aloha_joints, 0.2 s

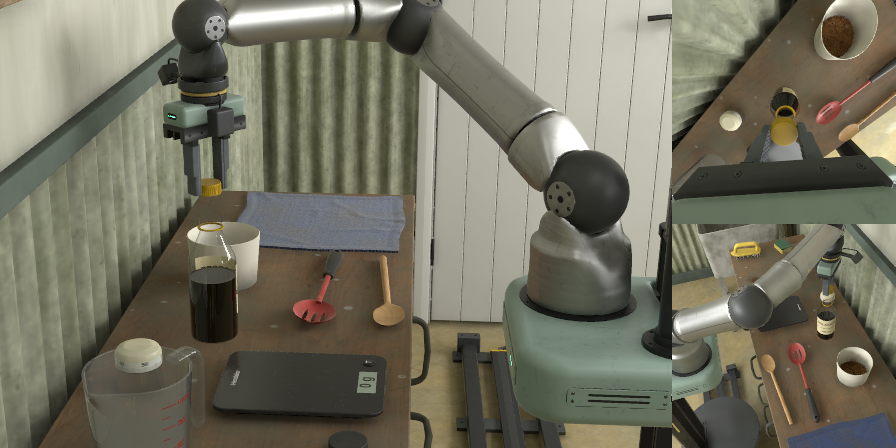R joints -133 -58 -89 90 -58 91 -97, 570 10 1038, 0 0 -100, -64 -77 0, 36. Torso joints 484. Camera 281 1466 1486, 7 -94 -33, -100 -7 0
[-2.317, -1.016, -1.554, 1.567, -1.015, 1.592, -1.698, 0.33, 0.484]

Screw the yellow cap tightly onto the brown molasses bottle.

[-2.314, -1.020, -1.558, 1.575, -1.019, 1.584, -1.694, 0.24, 0.484]
